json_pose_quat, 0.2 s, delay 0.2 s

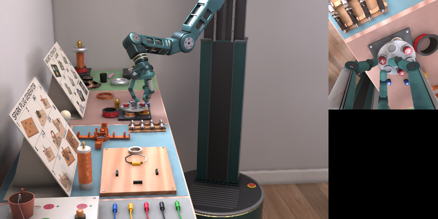R 473 -271 880, 1 -1 -100, -56 -83 0, 27, tips 0 -22 152, 19 11 152, -19 11 152. Base. Camera 2322 259 1470, -92 -22 -31, -23 97 1
{"arm": {"position": [0.473, -0.271, 0.880], "rotation": [0.002, 0.955, -0.295, 0.005], "gripper": 0.027, "thumb": [0.000, -0.022, 0.152], "index": [0.019, 0.011, 0.152], "middle": [-0.019, 0.011, 0.152]}, "base": [0.000, 0.000, 0.000]}

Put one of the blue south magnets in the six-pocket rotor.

{"arm": {"position": [0.436, -0.266, 0.906], "rotation": [0.014, 0.913, -0.402, 0.069], "gripper": 0.032, "thumb": [0.000, -0.024, 0.153], "index": [0.021, 0.012, 0.152], "middle": [-0.021, 0.012, 0.152]}}
